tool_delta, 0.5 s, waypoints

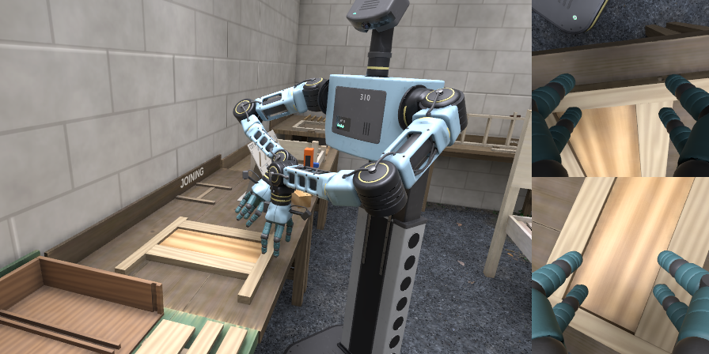R -52 472 1038, -57 80 -20, -13 15 98, 67, tips 19 -42 131, 19 41 131, -19 42 131, -19 -41 131. L 54 503 922, -3 100 1, -39 0 -92, 81, tips 19 48 131, 19 -49 131, -19 -48 131, -19 48 132. Base. Camera 1376, 1 31 95, 100 -4 0

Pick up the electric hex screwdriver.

R500499500500500500501t500501500i500500500m500500500r500500500 L500501501500500501499t499501500i500499500m500499500r500500500 B367543365
